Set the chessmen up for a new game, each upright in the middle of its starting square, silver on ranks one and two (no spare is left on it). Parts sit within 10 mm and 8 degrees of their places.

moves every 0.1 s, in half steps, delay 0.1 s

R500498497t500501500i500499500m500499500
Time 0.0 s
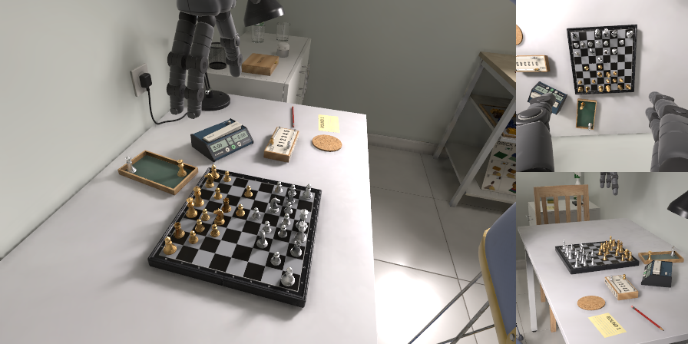C538 R482549373500600500465500406152t500408677i515590678m485590678e565458444

R504498495500496500500t500509500i500491500m500491500
R507498490500488500500t500512500i500488500m500488500e505488494
R514500482500472500500t500511499i500489499m500489499e517460479
R522506470500452500500t500508499i500490499m500490499e529436465
R530522464500440500500t500506500i500489500m500489500e529436462
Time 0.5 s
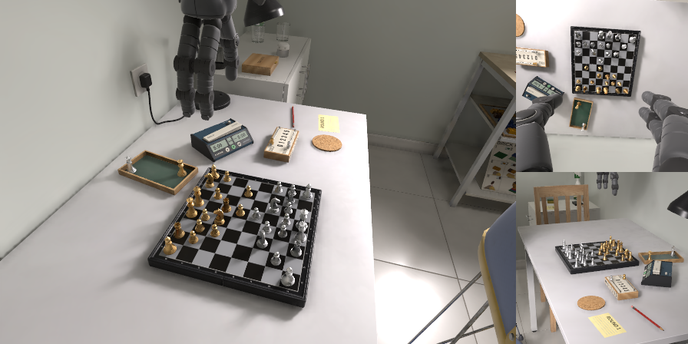C538 R484550371500600500480500402132t500421677i515576678m485576678e567453441

R534542462500436500500t500506500i500488500m500488500e511468479
R532562463498434501500t500506500i500488500m500488500e492504499
R533578464498434501500t500507500i500488500m500488500e477532513
R535588463498434501500t500508500i500488500m500488500e465548517
R536594462500434500500t500509500i500488500m500488500
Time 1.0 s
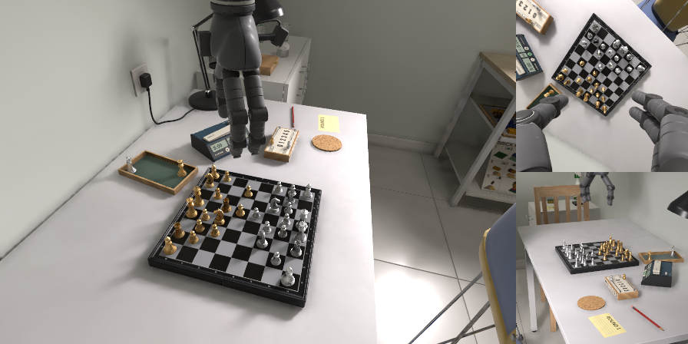C538 R493566361500600500541501409104t500432677i515558678m485558678e567447436

R535596460500434500500t500509500i500488500m500488500
R536594462498434501500t500509500i500488500m500488500
R538588464497434500500t500510500i500488500m500488500e461538495
R537580466499436498500t500510500i500488500m500488500
R530564470500448500500t500511500i500488500m500488500
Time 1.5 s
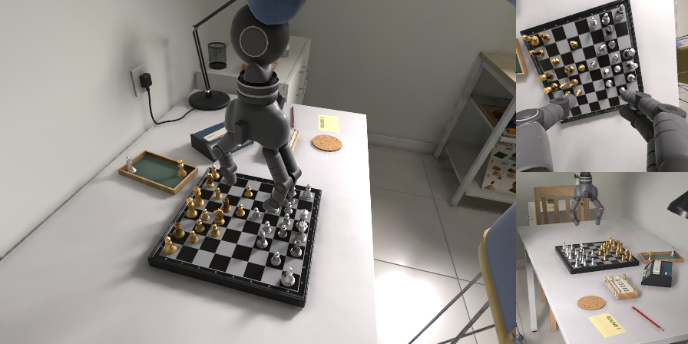C538 R502592352500600500587500451071t500446677i515540678m485540678e555457435

R521548479498466501500t500512500i500488500m500488500
R513530490498482501500t500512500i500488500m500488500
R505514496t500512500i500488500m500488500
R500502497500498500500t500512500i500495500m500495500
Rt500512500i500495500m500495500
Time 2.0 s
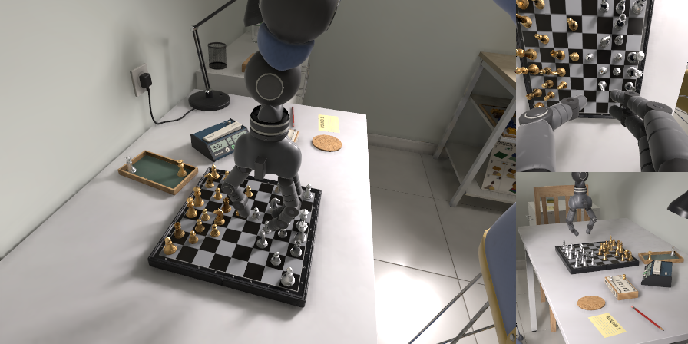C538 R506602348500600500596500472035t500464677i515522678m485522678e549463433

Rt500513500
Rt500502499i500497499m500497499
Rt500508496i500492497m500491497
Rt500503499i500498499m500498499
Rt500509498i500496499m500496499
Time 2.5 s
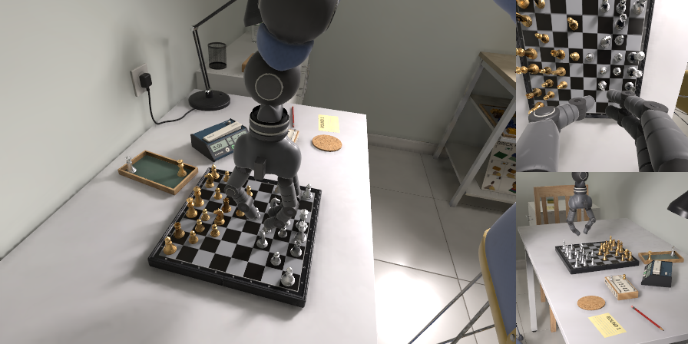C538 R506602348500600500596500473014t500478675i515515677m485515677e549463433

R502496496t500512497i500493498m500494498
Rt500512496i500492497m500492497
Rt500495503i500506502m500506502
hold
Ri500508503
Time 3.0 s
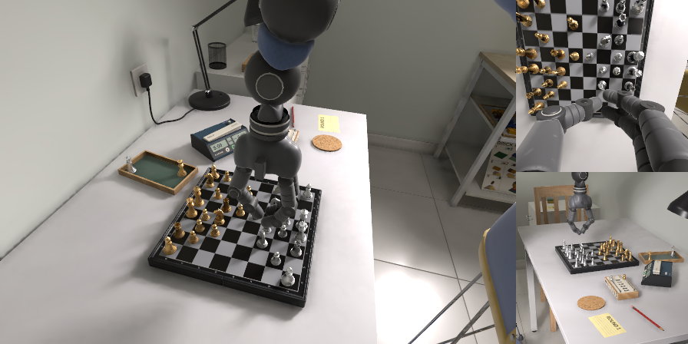C538 R506602348500600500596500473005t500486674i515513676m485513676e549463433

R500500497
R502514499500496500500
R503530500500494500500e488518501
R503546500500496500500
R502554499
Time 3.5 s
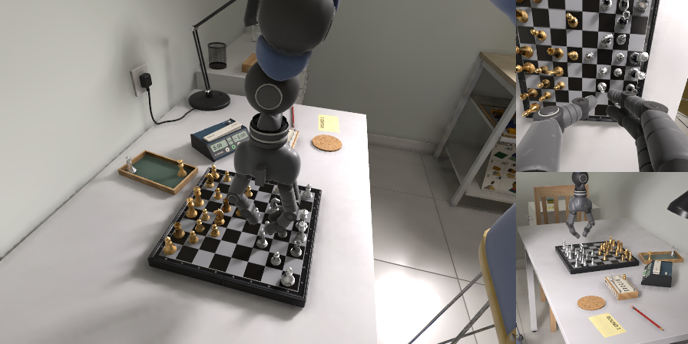C538 R506607348500600500597500475015t500480676i515518678m485518678e547465433

R502550499
R502538499
R503524498
R502512496
hold
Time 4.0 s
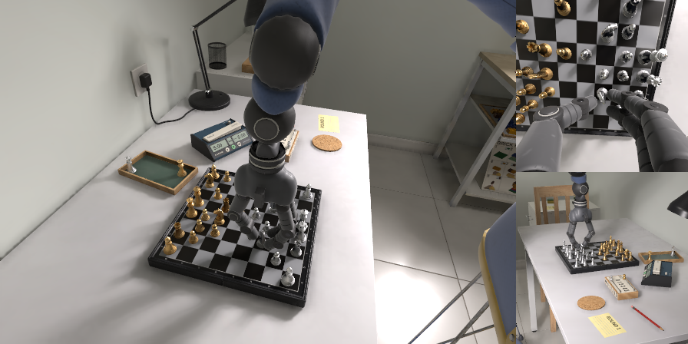C538 R506618349500600500597500475015t500480676i515518678m485518678e541474433

hold
R502498499t500502500i500499500
Rt500502501i500498500
hold
Rt500502500i500498500
Rt500503500i500498500
Rt500503500
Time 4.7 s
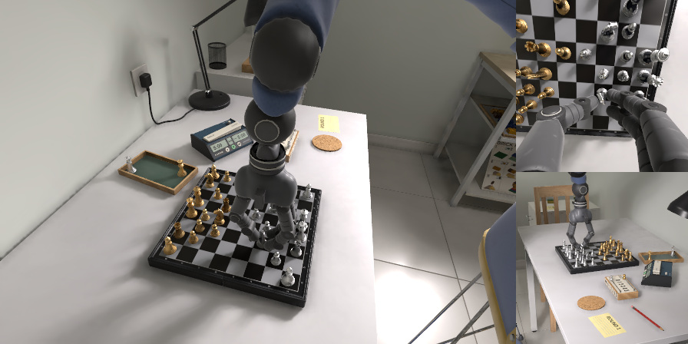C538 R506618348500600500597500475012t500483677i515516678m485518678e541474433

Rt500503500i500498500
Rt500504499i500498500
hold
Ri500498500
Rt500501500
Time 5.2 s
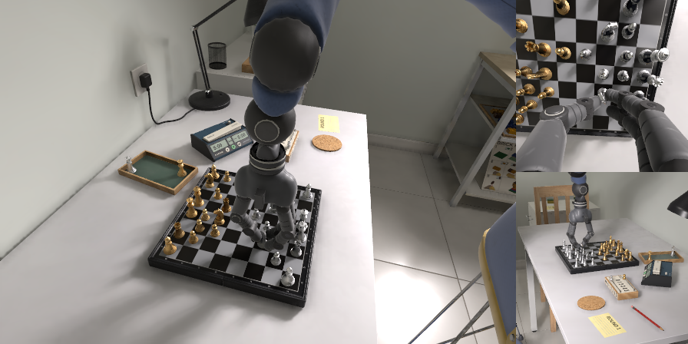C538 R506618348500600500597500475006t500487676i515514678m485518678e541474433

hold
Rt500501500i500498500
R500496497t500502500
R502484496e506488498
R505470494500498500500i500498500
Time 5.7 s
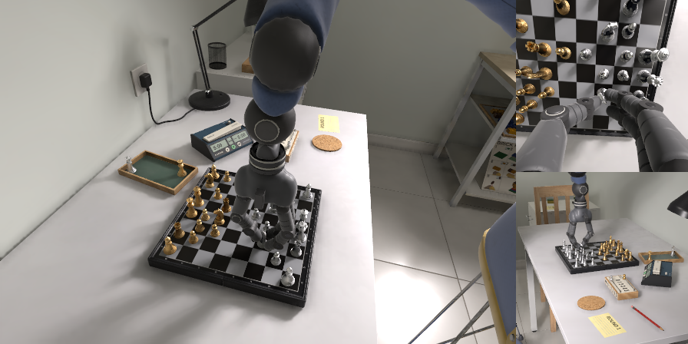C538 R506618348500600500597500475005t500488677i515513679m485518678e541474433

R513458487500492500500
R522456483500486500500t500501499i500497499
R529466475500480500500
R538484468500476500500
R540494464502474499500e490486480
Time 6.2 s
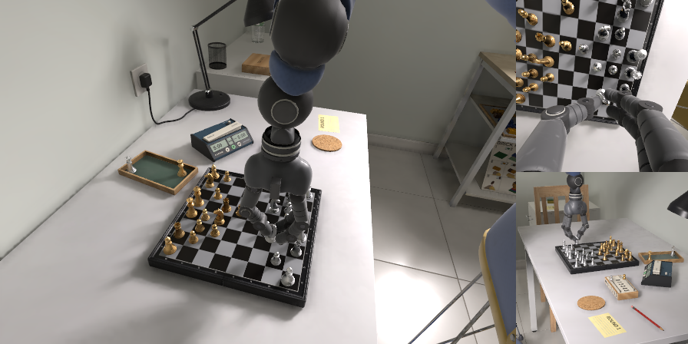C538 R512609344500600500599500488005t500488677i515513679m485518678e545467432

R542498466502474499500e488486474
R538502468500476500500
R534510472500478500500
R523512480499486498500
R511512489499492498500
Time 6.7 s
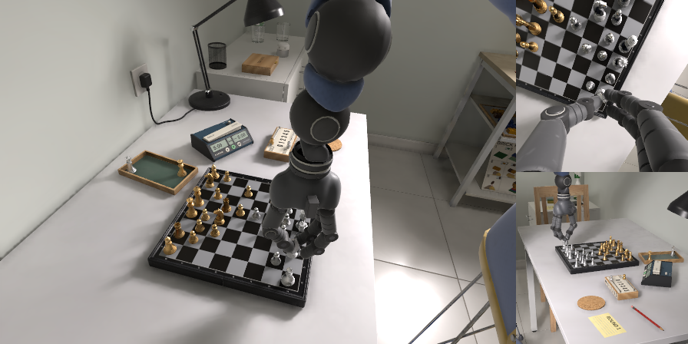C538 R522610336500600500599500510005t500488677i515512679m485518678e541464425

R506508495
R503504498
R500500497
hold
hold
hold
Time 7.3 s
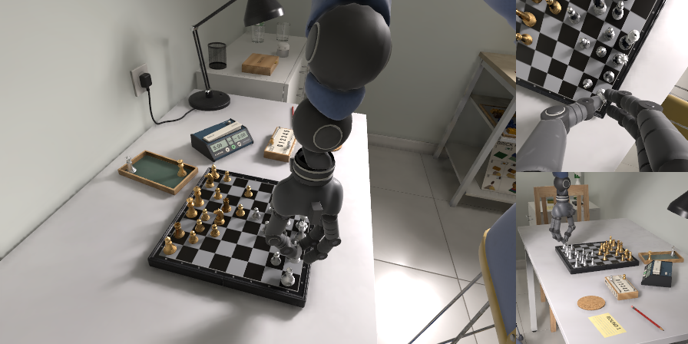C538 R522612335500600500599500512005t500488677i515512679m485518678e539466424

R502508499
R502518499
R502524499
R500524497
R500516497
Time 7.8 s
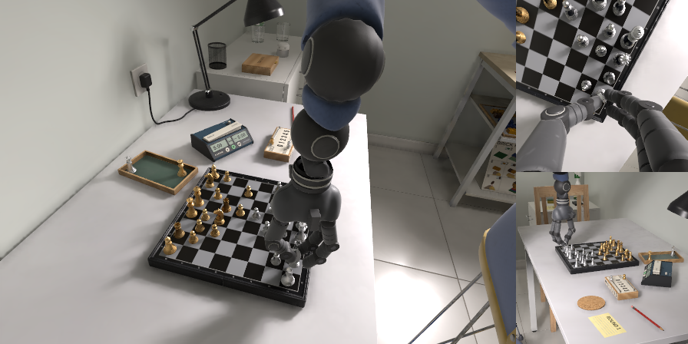C538 R522617336500600500599500512005t500488677i515512679m485518678e537469424

R502508499
R502502499
hold
hold
Rt500498499i500502499
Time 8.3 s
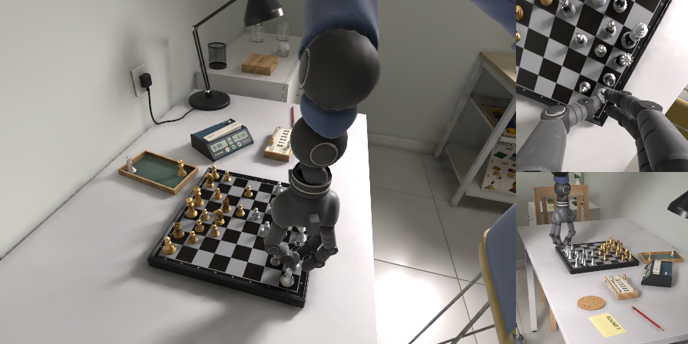C538 R522619336500600500599500512004t500488676i515512678m485518678e535472424

hold
Rt500498499
Rt500497499i500503500
Rt500496500
Rt500495501i500503500
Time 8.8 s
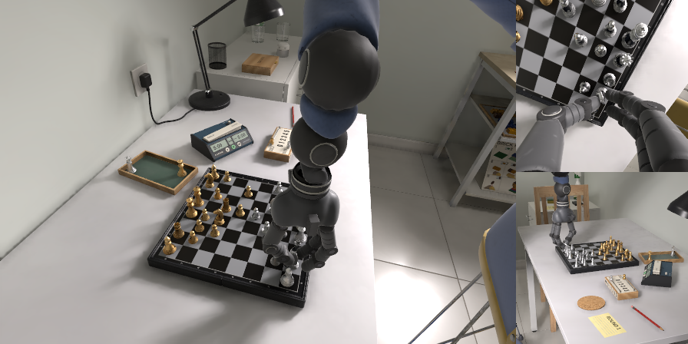C538 R522619336500600500599500512009t500485675i515515678m485518678e535472424

Ri500503500
Rt500497501
hold
hold
R499482496501502502500e508484501
R498462494501504502500e517470499
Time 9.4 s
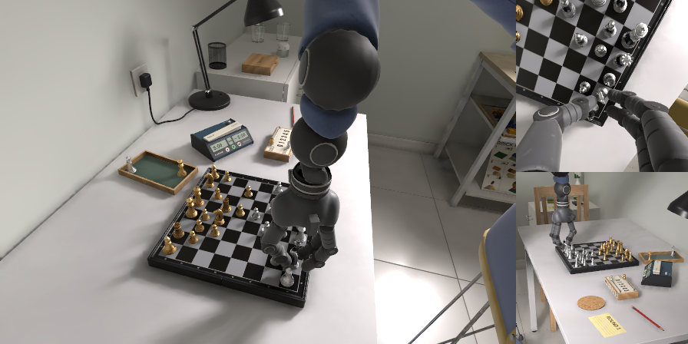C538 R522618336500600500599500512016t500480676i515518678m485518678e535472424

R495448484500510500500e519464495
R490446475500518500500e515466491
R487460467500524500500e503478480
R486478465500524500500
R488490471500518500500
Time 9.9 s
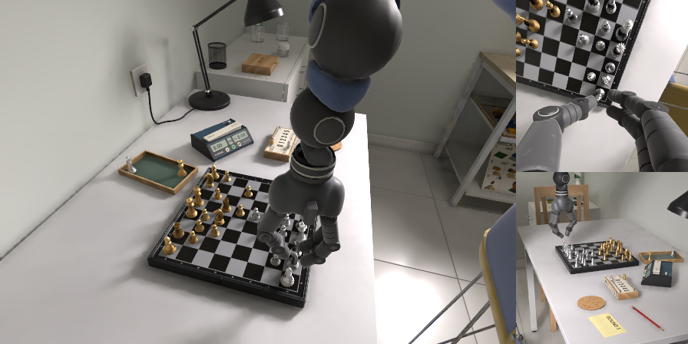C538 R520607330499600500600501497016t500480676i515518678m485518678e539463420

R495498484500512500500
R500500493
R500502497
hold
hold
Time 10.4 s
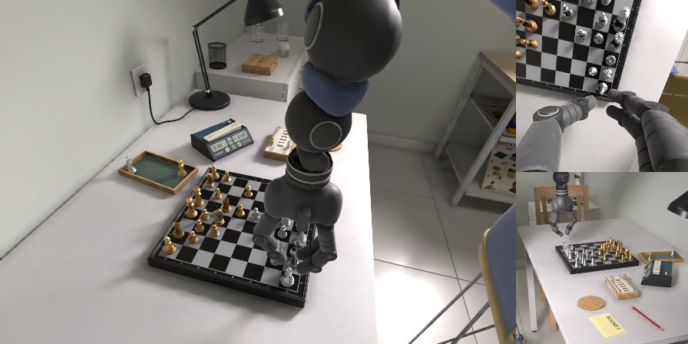C538 R518607327499600500599501489016t500480676i515518678m485518678e536463417

hold
R502508496t500498500i500502500m500502500
R501520494
R500532497
R500538497
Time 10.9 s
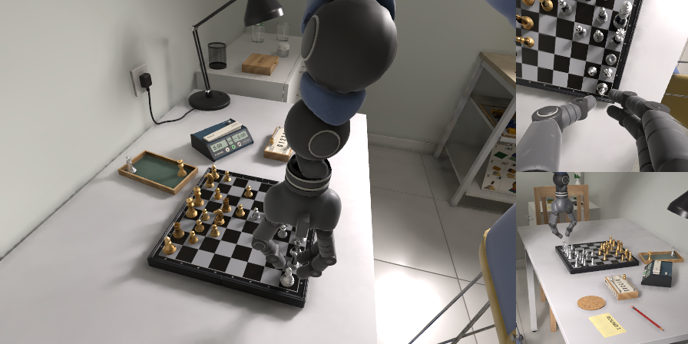C538 R518610327499600500599501489019t500478676i515520678m485520678e535465417

R503534498e483528498
R502526499500500500500e488520497
R502516499
R500508497
R500502497
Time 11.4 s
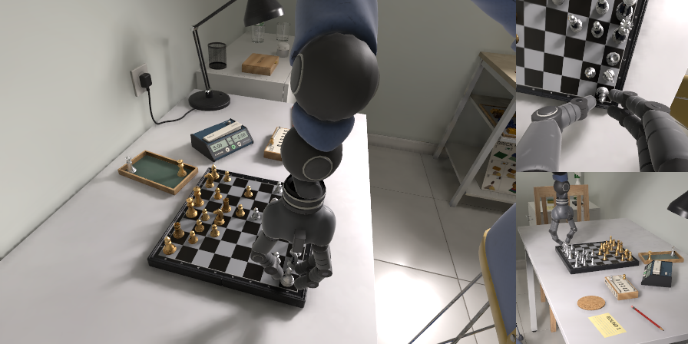C538 R518618327500600500599500489019t500478676i515520678m485520678e530471416

hold
hold
Rt500502501i500498500
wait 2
Rt500503500i500498500
Rt500503500
Rt500504499i500498500
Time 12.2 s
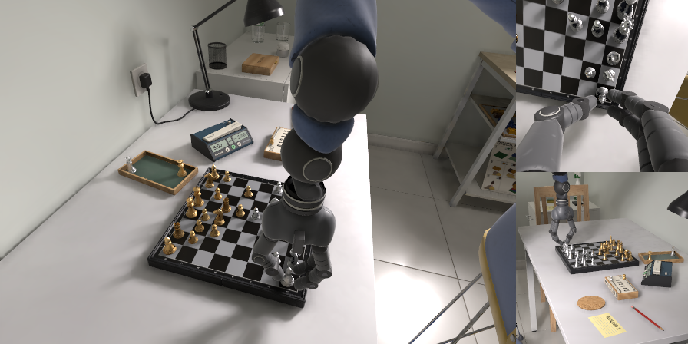C538 R518618327500600500599500489016t500481677i515518678m485520678e530471416

Rt500504499i500498500
hold
Rt500502500i500498500
Ri500498500
hold
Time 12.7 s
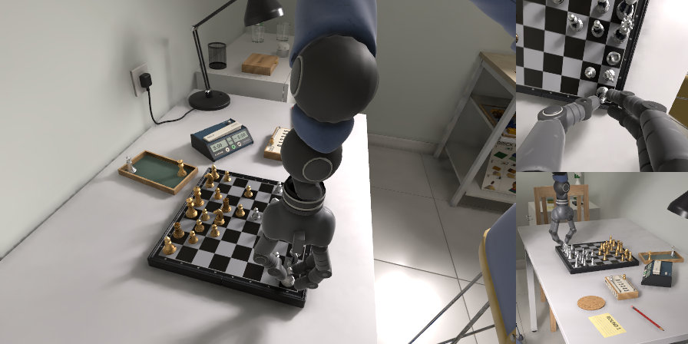C538 R518618327500600500599500489010t500485676i515516678m485520678e530471416

Ri500498500
Ri500498500
Ri500499500
R502496499t500501500
R502478499
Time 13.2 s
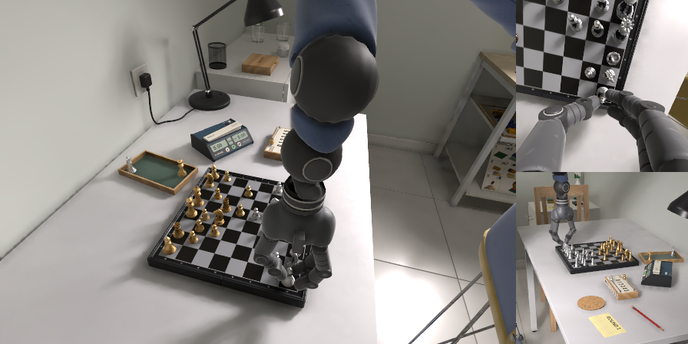C538 R518618327500600500599500489009t500486677i515514678m485520678e530471416

R503456500
R507436512t500502499
R510428530502498499500e559452540
R517444555502496499500i500499500e569462560
R526468576499496498500e576484575
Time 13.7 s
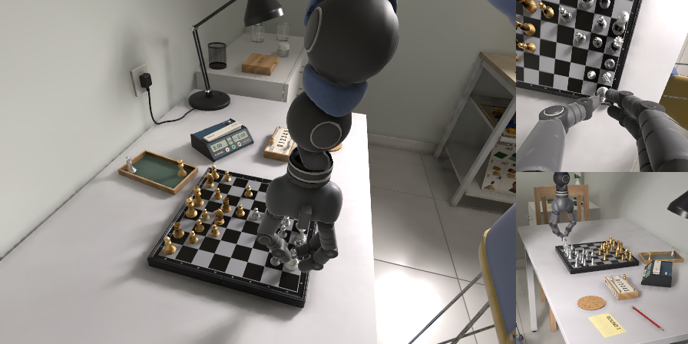C538 R519606331499600500600501490008t500486676i515515678m485520678e539462421

R527486588499496498500e575500584
R528494589502494499500e572508581
R528498589502494499500e575512578
R529498586502494499500e578514576
R525498579e574516567
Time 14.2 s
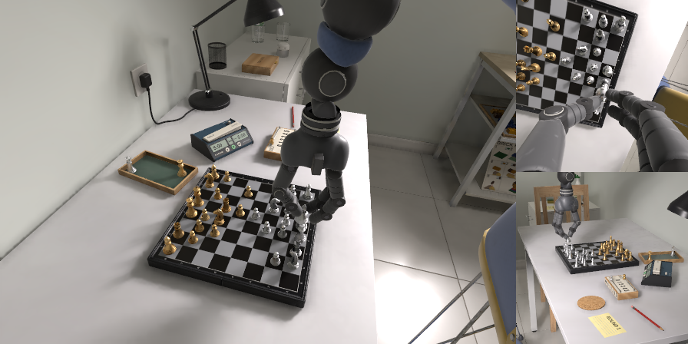C538 R526602354500600499600500495008t500487676i515515679m485520678e560461442

R522504569503496500500e563518555
R514516542e530524535
R508532517e498526517
R502540503e479530506
R502540499e478530504
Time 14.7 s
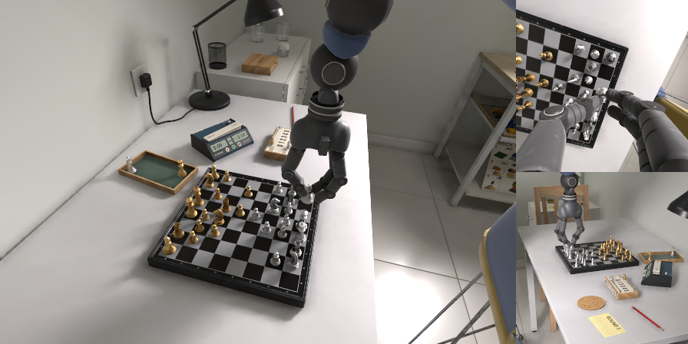C538 R531606369500600500600500498008t500487676i515515679m485520678e572466454

R502526499
R500510497
hold
hold
hold
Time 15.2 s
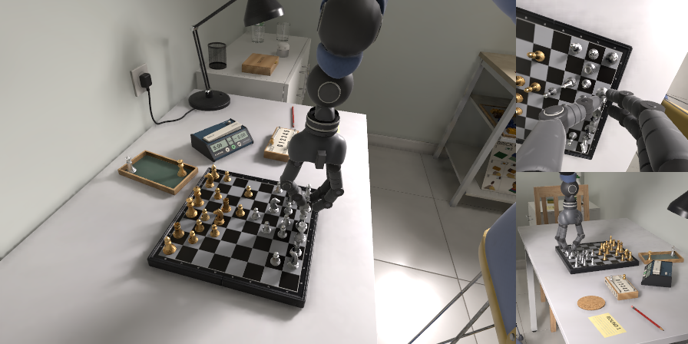C538 R531612370500600500600500498008t500487676i515515679m485520678e568470454

R500506497
R500516497
R500522497
R500524497
R502518499
